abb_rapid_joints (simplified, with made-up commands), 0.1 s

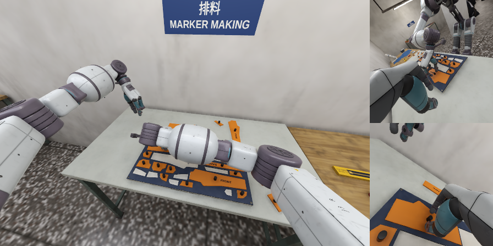R joints 91 6 -85 97 22 -99 90, 684 217 42, 9 -4 -99, 99 -12 10, 15, tips 21 33 153, 23 82 155, 9 55 86. L joints 103 46 -67 53 115 -107 -103, 785 424 174, -4 -6 -100, 43 90 -7, 13, tips 21 -35 154, 23 -81 155, 9 -54 92. Torso joints 437. Base. Camera 220 17 603, 76 15 -63, 20 -98 0
T_ROB_R: MoveAbsJ [91.4,5.5,-85.3,96.6,21.7,-98.7,89.8], v10, fine, tool0;
T_ROB_R: g_MoveTo 15.0;
T_ROB_R: Set_thumb [21.4,32.9,153.3];
T_ROB_R: Set_index [23.1,81.6,154.7];
T_ROB_R: Set_middle [8.5,55.1,85.9];
T_ROB_L: MoveAbsJ [103.1,46.2,-67.2,53.3,114.7,-106.9,-103.0], v10, fine, tool0;
T_ROB_L: g_MoveTo 12.7;
T_ROB_L: Set_thumb [21.0,-34.6,153.5];
T_ROB_L: Set_index [23.3,-81.2,154.9];
T_ROB_L: Set_middle [8.9,-54.2,92.5];
Set_torso [437.3];
Set_base [0.0,0.0,0.0];

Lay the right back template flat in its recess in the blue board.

T_ROB_R: MoveAbsJ [91.5,5.5,-85.1,96.7,21.9,-98.9,89.7], v10, fine, tool0;
T_ROB_R: g_MoveTo 13.4;
T_ROB_R: Set_thumb [21.4,34.9,153.3];
T_ROB_R: Set_index [23.0,81.6,154.9];
T_ROB_R: Set_middle [8.5,55.1,88.8];
T_ROB_L: Set_thumb [21.0,-34.7,153.5];
T_ROB_L: Set_index [23.2,-81.1,154.9];
T_ROB_L: Set_middle [8.1,-54.3,92.1];
Set_base [-0.1,0.0,0.0];
